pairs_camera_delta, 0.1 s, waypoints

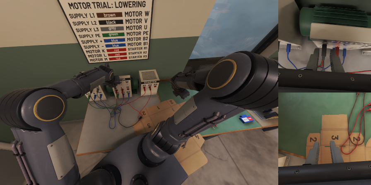R 302 21 671, 42 38 82, 46 69 -56, 24. L -193 -61 712, -6 19 98, 99 -11 8, 24. Base. Head -31 52. Camera 749, 0 -62 -78

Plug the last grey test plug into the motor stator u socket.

R: position x=+0 y=+0 z=+0 | L: position x=+1 y=-19 z=-38 rotation rx=-0.1 ry=+0.0 rz=+0.0 | base forward=+0 left=+0 turn_left=+0.0 | head pan=+0.5 tilt=-0.1
